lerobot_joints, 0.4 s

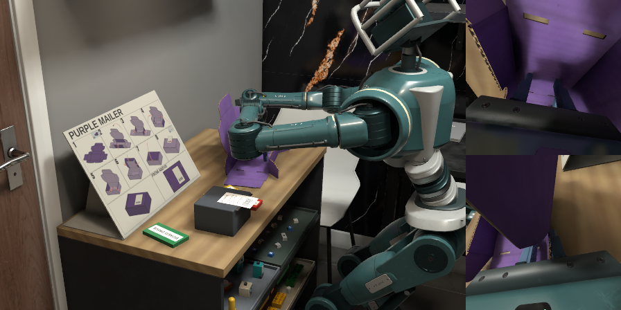R joints 68 15 -59 42 -68 88 -88, 564 -41 802, -27 76 -59, 95 32 -3, 24. L joints 80 28 -87 96 -96 64 -7, 484 2 798, 11 -41 -91, 96 27 0, 43. Torso joints 269. Base. Camera -313 1514 1489, 47 -80 -37, -86 -51 -1
{"right_j1.pos": 67.7, "right_j2.pos": 15.0, "right_j3.pos": -59.3, "right_j4.pos": 41.9, "right_j5.pos": -68.1, "right_j6.pos": 88.4, "right_j7.pos": -87.7, "right_grip.pos": 22, "left_j1.pos": 80.1, "left_j2.pos": 28.0, "left_j3.pos": -87.5, "left_j4.pos": 96.0, "left_j5.pos": -95.9, "left_j6.pos": 64.0, "left_j7.pos": -6.9, "left_grip.pos": 39, "t1.pos": 268.8, "forward.pos": 0.0, "left.pos": 0.0, "turn_left.pos": 0.0}

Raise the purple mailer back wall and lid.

{"right_j1.pos": 68.0, "right_j2.pos": 14.8, "right_j3.pos": -59.2, "right_j4.pos": 41.4, "right_j5.pos": -68.1, "right_j6.pos": 87.6, "right_j7.pos": -86.1, "right_grip.pos": 0, "left_j1.pos": 80.0, "left_j2.pos": 27.9, "left_j3.pos": -87.6, "left_j4.pos": 95.7, "left_j5.pos": -96.1, "left_j6.pos": 63.9, "left_j7.pos": -7.0, "left_grip.pos": 40, "t1.pos": 268.6, "forward.pos": 0.1, "left.pos": 0.0, "turn_left.pos": 0.0}
